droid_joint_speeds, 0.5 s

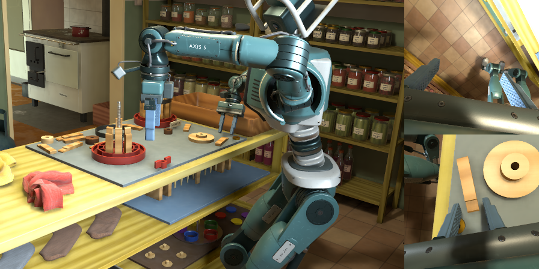R joints 68 120 -107 119 -60 49 -94, 196 -429 847, 17 47 -87, 94 -34 0, 40. L joints -20 117 27 96 115 -91 17, 410 430 1100, 0 0 -100, 0 -100 0, 110. Torso joints 387. Base. Camera 286 1582 1446, 0 -96 -29, -100 -2 6

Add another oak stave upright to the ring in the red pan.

[0.00, -0.07, -0.11, -0.05, 0.01, -0.10, -0.06, 0.64, 0.00, 0.00, 0.00, 0.00, 0.00, 0.00, 0.00, 0.00, 0.000, 0.000, 0.000, 0.000]
